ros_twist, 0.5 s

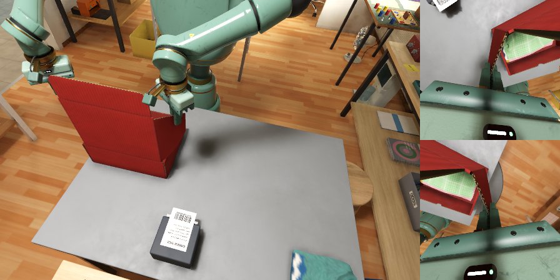R 550 -238 277, 0 -1 -100, 71 -70 1, 3. L 500 121 278, 1 0 -100, -49 -87 0, 3. Base. Camera 917 349 784, -60 -17 -79, -35 94 6

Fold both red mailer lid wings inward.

right_twist: {linear: {x: -0.010, y: 0.012, z: -0.001}, angular: {x: 0.00, y: -0.01, z: -0.22}}
right_gripper: {position: 0.004}
left_twist: {linear: {x: -0.006, y: -0.013, z: 0.001}, angular: {x: 0.00, y: -0.01, z: 0.22}}
left_gripper: {position: 0.004}
cmd_vel: {linear: {x: 0.000, y: 0.000}, angular: {z: 0.000}}
